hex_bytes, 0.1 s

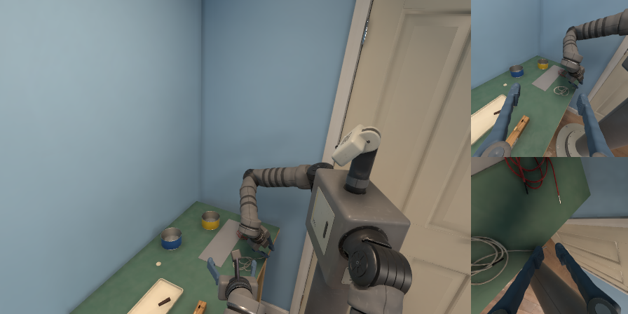R 203 852 892, 43 84 33, 66 -55 52, 26. L 25 617 579, -9 40 91, 99 8 6, 124. Camera 887, 2 39 92, 100 -6 0

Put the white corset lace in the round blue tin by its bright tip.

7E480681B85185B75ACA2800800800800800800000
